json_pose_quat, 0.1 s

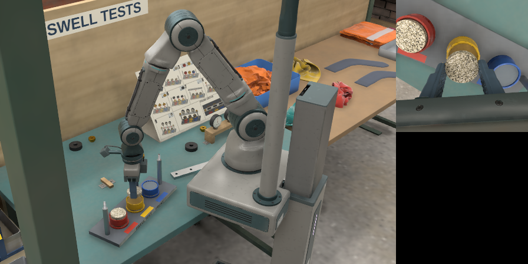R 341 257 932, 0 0 -100, 48 -88 0, 47. Base. Camera -439 1325 1967, 39 -76 -53, -88 -47 2
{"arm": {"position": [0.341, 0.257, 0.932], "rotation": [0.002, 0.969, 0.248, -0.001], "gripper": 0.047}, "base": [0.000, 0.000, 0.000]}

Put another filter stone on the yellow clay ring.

{"arm": {"position": [0.342, 0.256, 0.918], "rotation": [0.002, 0.969, 0.248, 0.000], "gripper": 0.038}}
